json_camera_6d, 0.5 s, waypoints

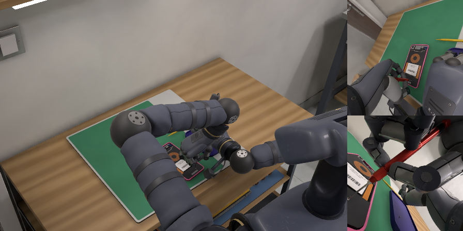R 85 55 1395, -27 -1 96, -50 -85 -15, 0, tips 35 65 102, 21 42 64, 5 40 64, -10 38 59, -22 38 55. L 70 144 1274, 15 76 63, 99 -16 -4, 0, tips 17 -36 106, 19 -56 107, 7 -45 62, -10 -43 56, -22 -42 51. Base. Camera 1796, 2 -75 -66
{"right": {"position": [0.085, 0.055, 1.395], "rotation": [-0.820, 0.525, -0.226, -0.504, -0.851, -0.149], "gripper": 0.000, "thumb": [0.035, 0.065, 0.102], "index": [0.021, 0.042, 0.064], "middle": [0.005, 0.040, 0.064], "ring": [-0.010, 0.038, 0.059], "little": [-0.022, 0.038, 0.055]}, "left": {"position": [0.070, 0.144, 1.274], "rotation": [-0.075, -0.624, 0.778, 0.986, -0.164, -0.037], "gripper": 0.000, "thumb": [0.017, -0.036, 0.106], "index": [0.019, -0.056, 0.107], "middle": [0.007, -0.045, 0.062], "ring": [-0.010, -0.043, 0.056], "little": [-0.022, -0.042, 0.051]}, "base": [0.000, 0.000, 0.000]}

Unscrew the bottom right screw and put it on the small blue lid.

{"right": {"position": [0.085, 0.055, 1.396], "rotation": [-0.820, 0.525, -0.227, -0.504, -0.851, -0.148], "gripper": 0.000, "thumb": [0.034, 0.065, 0.102], "index": [0.021, 0.042, 0.065], "middle": [0.005, 0.040, 0.064], "ring": [-0.010, 0.038, 0.059], "little": [-0.022, 0.037, 0.055]}, "left": {"position": [0.070, 0.146, 1.276], "rotation": [-0.144, -0.616, 0.775, 0.977, -0.213, 0.012], "gripper": 0.000, "thumb": [0.018, -0.046, 0.101], "index": [0.020, -0.050, 0.104], "middle": [0.007, -0.045, 0.062], "ring": [-0.010, -0.043, 0.057], "little": [-0.021, -0.042, 0.051]}, "base": [0.000, 0.000, 0.000]}
